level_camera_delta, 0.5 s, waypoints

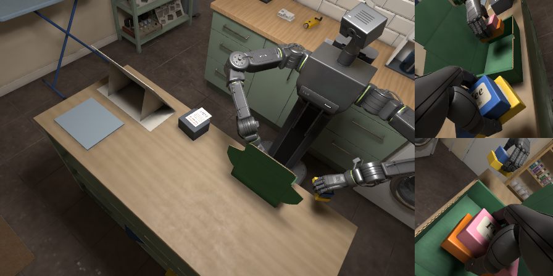R 341 978 599, 0 100 0, 77 0 -63, 49, tips 13 6 104, 17 67 106, 4 68 105, -11 68 102, -23 74 92. L 596 941 469, 0 100 0, 100 0 -7, 50, tips 13 -8 105, 18 -70 105, 4 -70 106, -11 -71 102, -23 -66 92. Base. Camera 1918, 9 81 58, 99 -12 0

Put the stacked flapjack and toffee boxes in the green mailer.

R501563501500500500485t500522498i500488498m500493499r500497500l500500500 L499500500500500500485t501478497i500511499m500506499r500503500l500500500 B500500500
